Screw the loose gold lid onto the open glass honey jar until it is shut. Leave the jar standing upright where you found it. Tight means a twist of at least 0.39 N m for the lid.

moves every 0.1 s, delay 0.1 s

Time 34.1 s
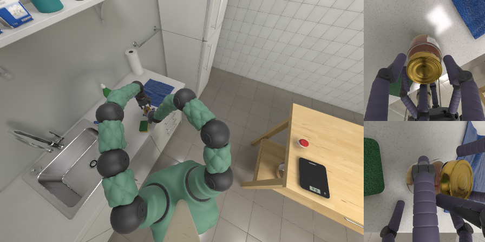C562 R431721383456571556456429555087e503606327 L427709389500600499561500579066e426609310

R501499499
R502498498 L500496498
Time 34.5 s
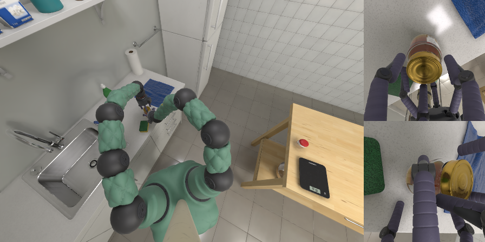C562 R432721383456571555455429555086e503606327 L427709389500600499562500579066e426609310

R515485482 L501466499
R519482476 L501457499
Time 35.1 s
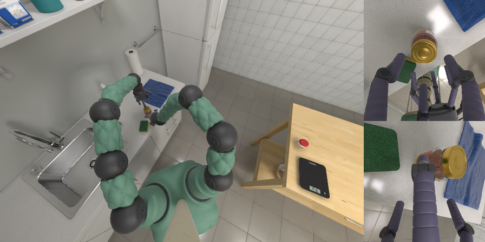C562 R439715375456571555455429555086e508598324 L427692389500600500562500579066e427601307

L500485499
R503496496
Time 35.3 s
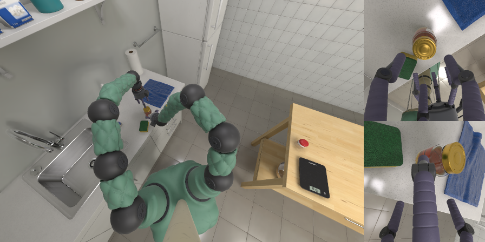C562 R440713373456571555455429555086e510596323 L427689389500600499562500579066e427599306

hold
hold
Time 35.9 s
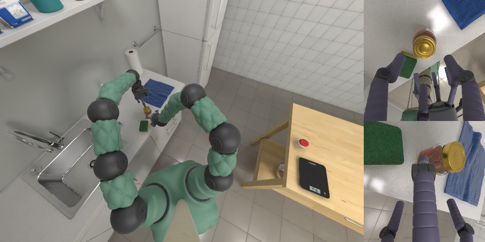C562 R441713372456571555455429555086e511595322 L427688389500600499562500578066e427598306

hold
hold
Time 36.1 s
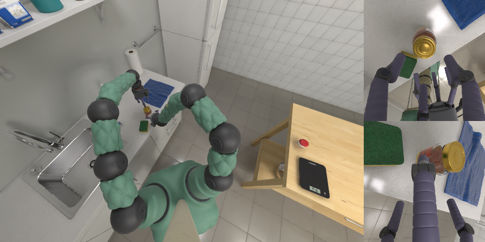C562 R441713372456571555455429555086e511595322 L427688389500600499562500579066e427598306

done
